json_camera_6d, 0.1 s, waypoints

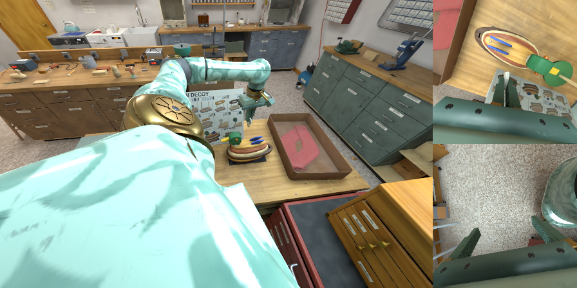R 105 798 293, -25 87 42, -25 -48 84, 110. L 152 -119 673, 0 66 75, -95 23 -21, 5. Base. Head 69 48. Camera 1483, 0 -66 -75
{"right": {"position": [0.105, 0.798, 0.293], "rotation": [-0.934, -0.110, -0.339, -0.249, -0.477, 0.843], "gripper": 0.110}, "left": {"position": [0.152, -0.119, 0.673], "rotation": [0.310, 0.713, -0.629, -0.951, 0.231, -0.207], "gripper": 0.005}, "base": [0.000, 0.000, 0.000], "head": [1.207, 0.845]}

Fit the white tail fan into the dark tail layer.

{"right": {"position": [0.105, 0.799, 0.293], "rotation": [-0.936, -0.106, -0.336, -0.248, -0.481, 0.841], "gripper": 0.110}, "left": {"position": [0.153, -0.119, 0.673], "rotation": [0.303, 0.716, -0.629, -0.953, 0.225, -0.203], "gripper": 0.000}, "base": [0.013, 0.002, -0.139], "head": [1.196, 0.847]}
